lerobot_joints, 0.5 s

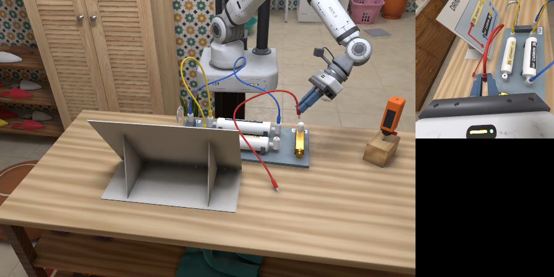R joints -43 41 86 -46 77 144, 575 261 1022, 30 -67 -68, -95 -23 -19, 11. Torso joints 521. Base. Camera 1548 103 1597, -80 -11 -58, -11 99 -3
{"j1.pos": -42.5, "j2.pos": 41.1, "j3.pos": 86.3, "j4.pos": -45.8, "j5.pos": 77.0, "j6.pos": 144.4, "grip.pos": 10, "t1.pos": 521.3, "forward.pos": 0.0, "left.pos": 0.0, "turn_left.pos": 0.0}

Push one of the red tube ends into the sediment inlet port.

{"j1.pos": -41.5, "j2.pos": 47.8, "j3.pos": 93.0, "j4.pos": -46.2, "j5.pos": 77.4, "j6.pos": 146.6, "grip.pos": 0, "t1.pos": 521.3, "forward.pos": 0.0, "left.pos": 0.0, "turn_left.pos": 0.0}
